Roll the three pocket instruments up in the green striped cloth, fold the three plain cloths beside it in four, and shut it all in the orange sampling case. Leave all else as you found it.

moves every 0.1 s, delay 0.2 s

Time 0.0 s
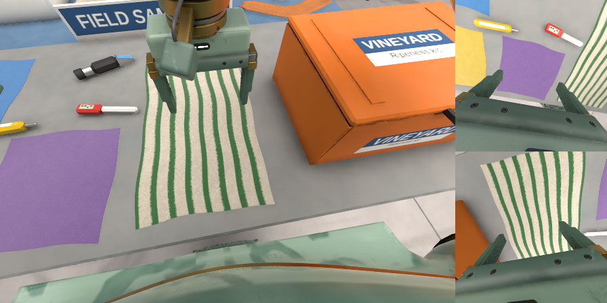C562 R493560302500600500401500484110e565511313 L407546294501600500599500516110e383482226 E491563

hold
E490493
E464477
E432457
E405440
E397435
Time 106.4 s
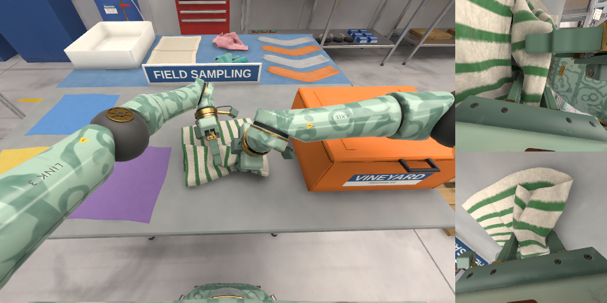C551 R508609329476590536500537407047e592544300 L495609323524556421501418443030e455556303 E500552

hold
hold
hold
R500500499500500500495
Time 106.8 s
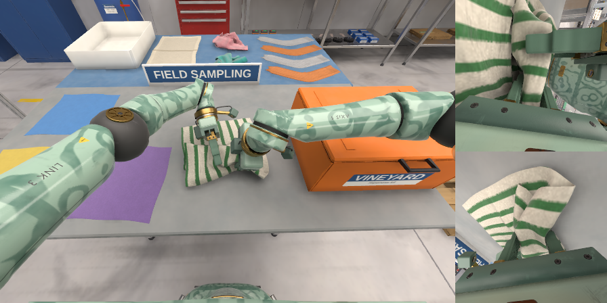C551 R508609329476590536500537407046e592544300 L495609323524555420501418443030e455556303 E500552

L500500500500500500510
L500500500500500500507
R499500499500500500495
L500499499
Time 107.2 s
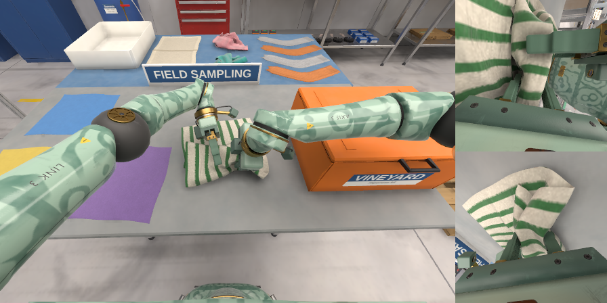C551 R508609329476590536500537407042e592544300 L495609323524555420501418443039e456556303 E500552

R500499500500500500495 L500499500500500500497
R500499500
L500501499500500500507
R500500499500499500495
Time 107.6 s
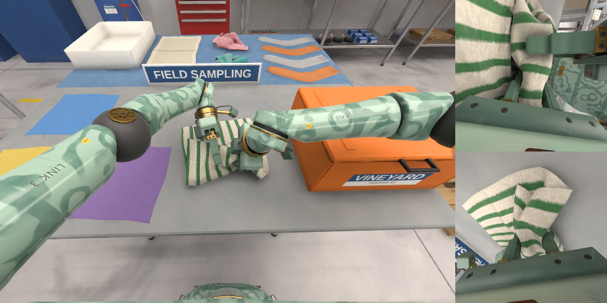C551 R508609329476590536500537407037e592544300 L496609323524555420501418443036e456556303 E500552

hold
R500500500500500500505
hold
hold
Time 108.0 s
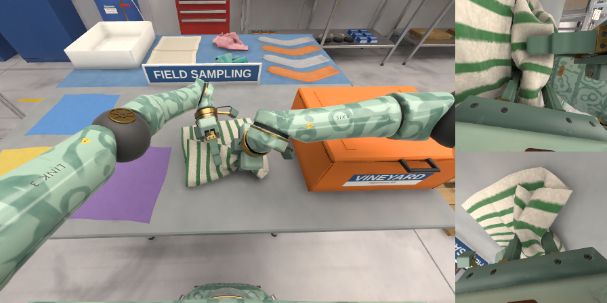C551 R508609329476590536501537407036e592544300 L495609323524555420501418443043e456556303 E500552

hold
L499498502502500500500
L499496505503500500503
L498494507503500500500
L498494508504500500500
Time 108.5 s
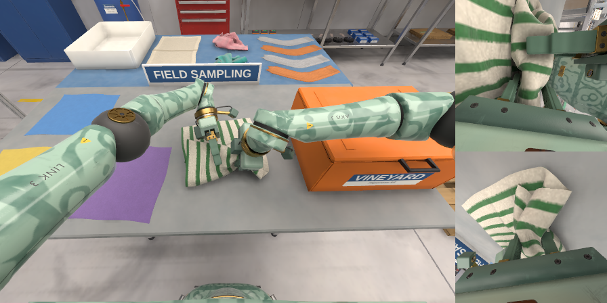C551 R508609329476590536500537407035e592544300 L495609323524556421501418443043e455556303 E500552

R500499499500500500505 L497493509505500500500
L497492509505500500500
L497492509506500500500
L496492511507500500507
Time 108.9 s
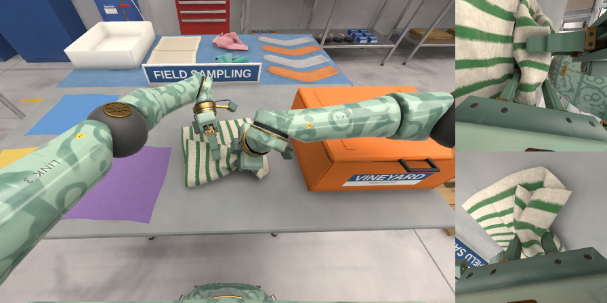C551 R508609329476590536500537407035e592544300 L494606327524561425501422437046e454553304 E500552

L494491514509500500500
L493490516511500500507
L492488516514500500500
L493488514516500500508
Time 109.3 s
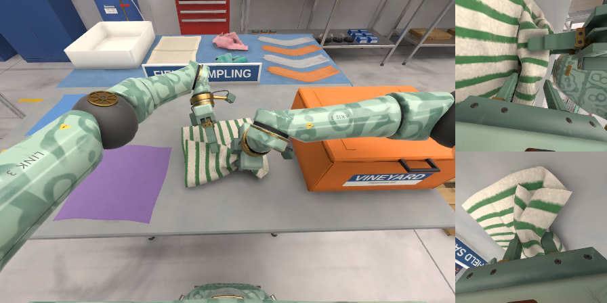C551 R508609329476590536500537407034e592544300 L492603332524569432501430429059e449547305 E500552

L495487509516500500500
L496487505516500500508
R500500500501500500505 L497487501516500500500
L497487498516500500508
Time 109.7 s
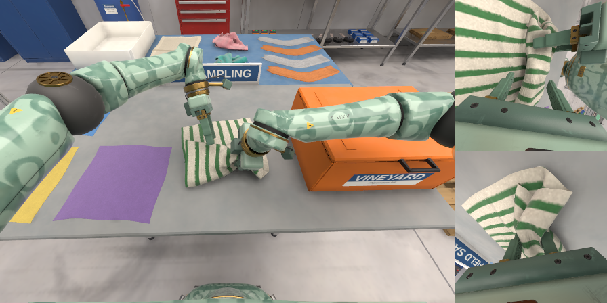C551 R508609329476590536500537407034e592544300 L490598337524583449500447415075e434541306 E500552

L498489496516500500500
L498490496516500500507
L499493495515500500500
L500496493514500500505
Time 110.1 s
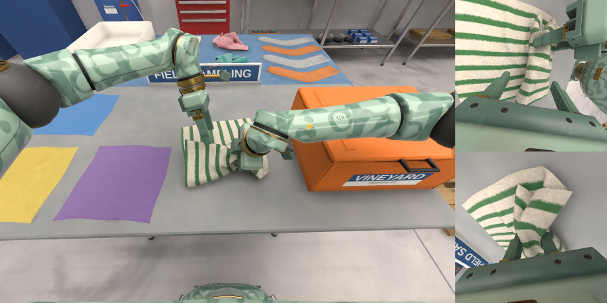C551 R508609329476590537501538407034e592544300 L489594337524592468501467406083e423538305 E500552

L501499491514500500500
L501500488515500500505
L501501484515500500500
L501501482514500500505
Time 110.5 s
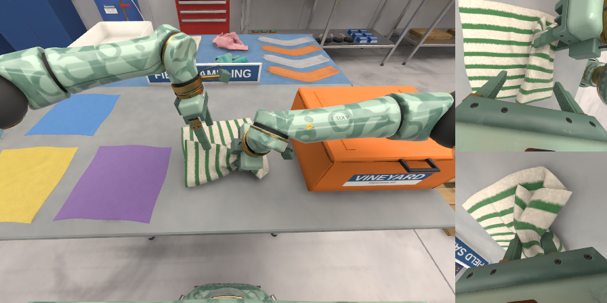C551 R508609329476590537500538407034e592544300 L489592334524597492501491400100e412536301 E500552

L501501481514500500500
R500499499500500500505 L501501481513500500504
L502501482511500500500
L502500486509500500500
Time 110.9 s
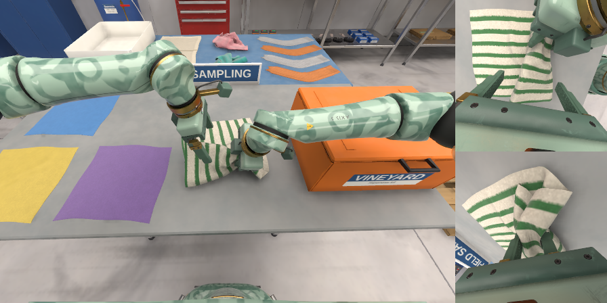C551 R508609329476590537500538407033e592544300 L489593327524596513501513401109e406536298 E500552

L501500492505501500500
hold
L500500499500500500500
hold
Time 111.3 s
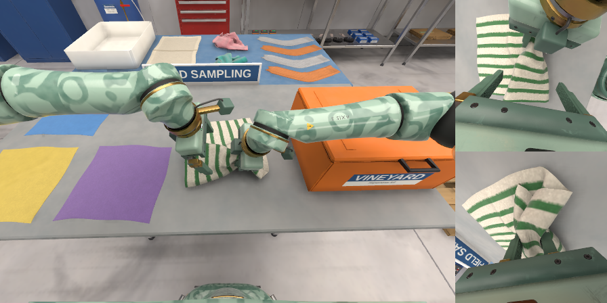C551 R508609329476590536500538407033e592544300 L490593322524594523500524403109e405536298 E500552

hold
hold
hold
R500500500500500500505
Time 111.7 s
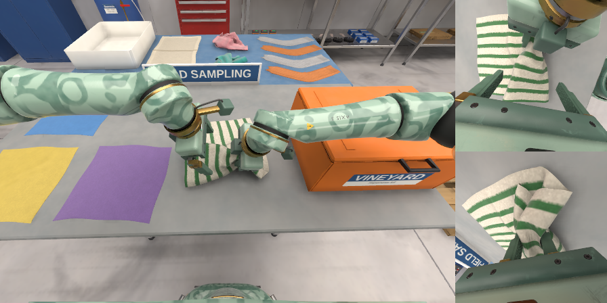C551 R508609329476590536500538407033e592544300 L490593322524594523501524403109e405536298 E500552

hold
hold
hold
R500499499500500500505
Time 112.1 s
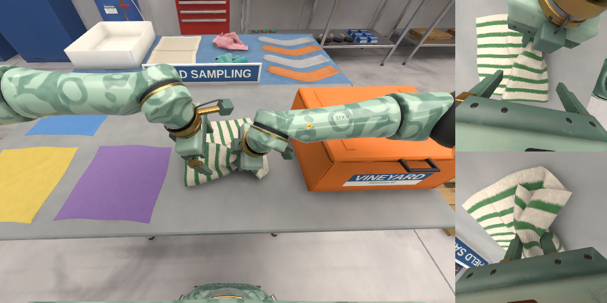C551 R508609329476590536500538407032e592544300 L490593322524594523501524403109e405536298 E500552

R500499499500500500505
R500499499500500500505
R500500500500500500505
R500500500500500500505
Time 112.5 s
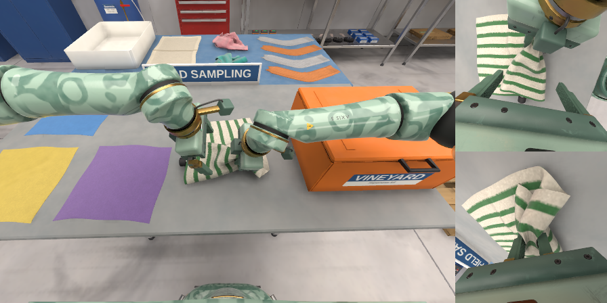C551 R508609329476590536500538407020e592544300 L490593322524594523501524403109e405536298 E500552

R500499500500500500505
R500499499500500500505
R500499499500500500505
R500500500500500500505
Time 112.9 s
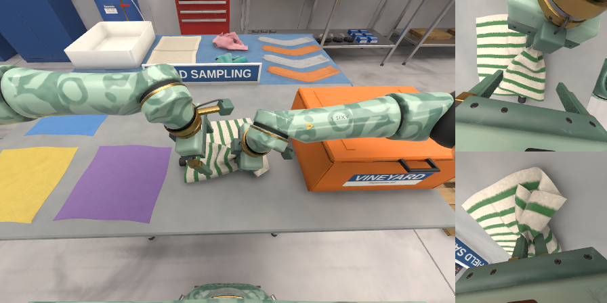C551 R508609329476590536501537407011e592544300 L490593322524594523501524403109e405536298 E500552

R500500500500500500505
R500500500500500500505
R500499499500500500505
hold
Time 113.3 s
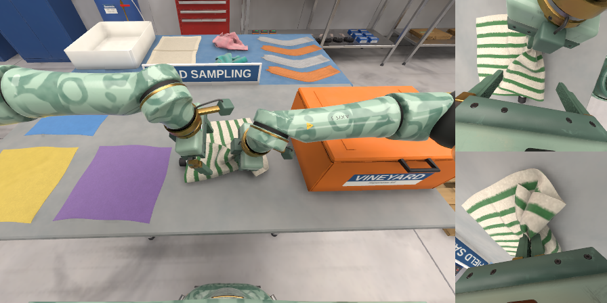C551 R508609329476590536501537407003e592544300 L490593322524594523501524403109e405536298 E500552

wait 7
R500500500500500500512
hold
hold
hold
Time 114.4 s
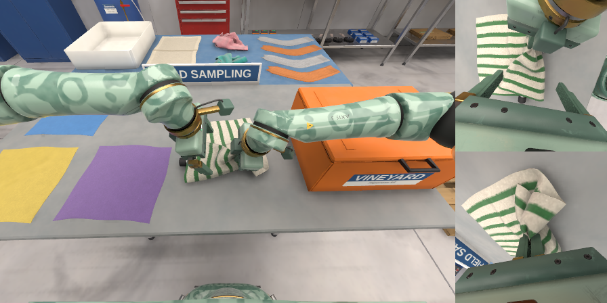C551 R508609329476590536500537407015e592544300 L490593322524594523501524403109e405536298 E500552

R500499499501500500513
hold
R500499500500500500512
hold
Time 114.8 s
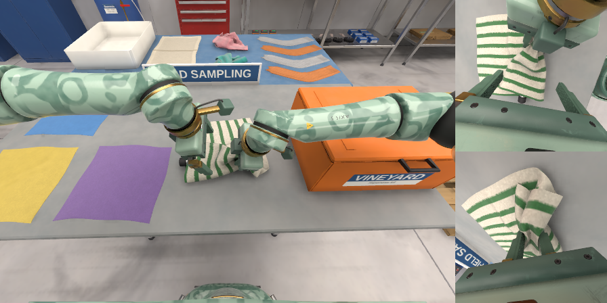C551 R508609329476590537501538407028e592544300 L490593322524594523501524403109e405536298 E500552

hold
R500500499
hold
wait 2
R501496499 L493498500498500499500
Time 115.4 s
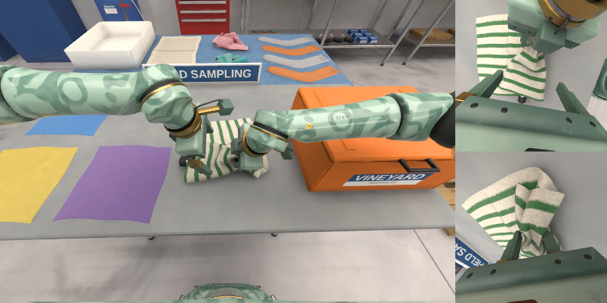C551 R508609329476590536501538407040e592544300 L490593322524594523501524403109e405536298 E500552

R501493497499500500500 L487497500497500499495
R501491496498500500500 L482496500496500498500
R502490496498500500503 L480496500495501498500
R503489496498500500500 L478495500495501498500
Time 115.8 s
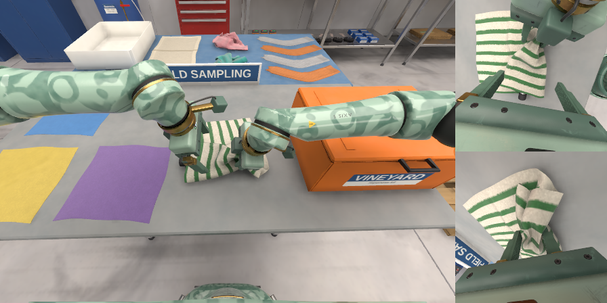C551 R509607328476591535500536407040e593543300 L485592322526595520501520402104e400537295 E500552

R503489496497500500500 L477496500494500498496
R503488497497500500500 L476496500494500497500
R504488497497500500500 L475497501494500497497
R506488499495500500500 L475501501495500496500e482500484
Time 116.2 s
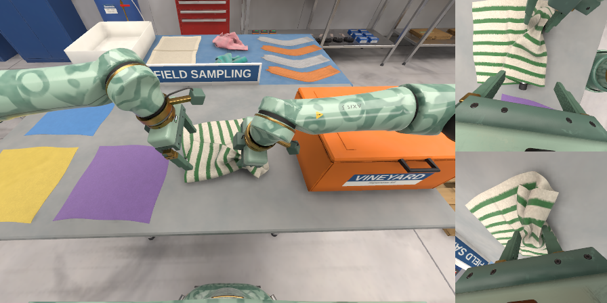C551 R510602327476592532500533406043e594540299 L475590323529595511501512401100e392537289 E500552

R509487501493500500504 L474504501496501495497
R512486504490500500500 L473508503497500494500
R515486505488500499500e506488497 L471511503497500494500
R516486506487500500500e505488497 L472514503497500494500
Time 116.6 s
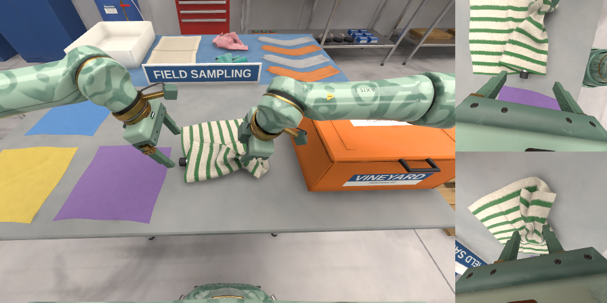C551 R514597327476595522501523403047e597537298 L464592323536593505501505400094e383539281 E500552

R516486507487500500503 L473515503497500494495
R514487506489500500500 L476513502498500494500
R512489505491500500500 L479510502498500495500
R507493502494500500500 L488505501
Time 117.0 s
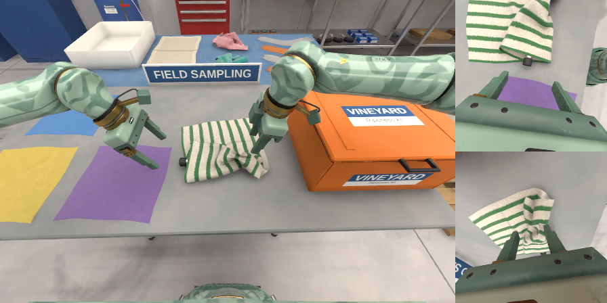C551 R520591330476597505501505400050e599533297 L453598325545589501501501400089e377542273 E500552

hold
L500500500
hold
L501501500500500499474
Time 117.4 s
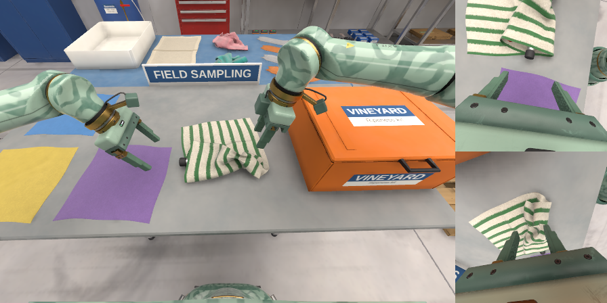C551 R522590331476597500501500400050e599532297 L450600325547588500501500400089e376543271 E500552

L504504500500500496500
L508508501500500493465
L510511503500500490500
L511513503500500488480
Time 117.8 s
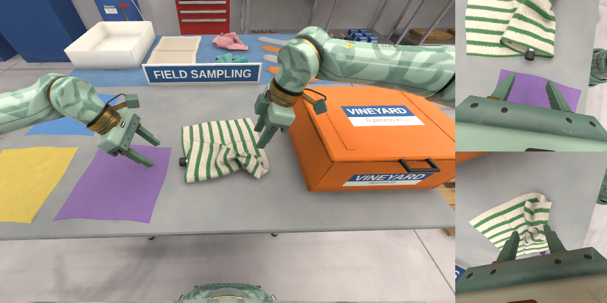C551 R522590331476597500501500400050e599532297 L451601325550587500501499400049e376544271 E500552

L511513503501500489500
L510512502501500491495
L509510502500500493500
L507509502500500494495
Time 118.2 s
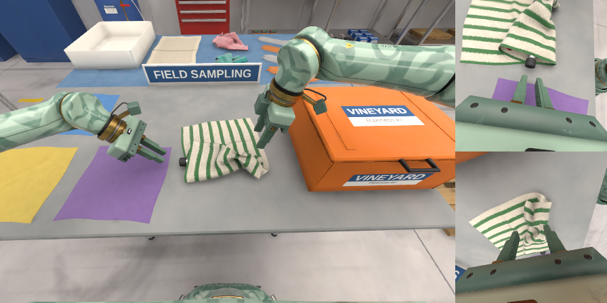C551 R522590331476597500501500400050e599532297 L456606327563578500501500400012e376550271 E500552

L507509501500500495500
L507509501500500496495
L507507501500500496500
L505506500500500497500
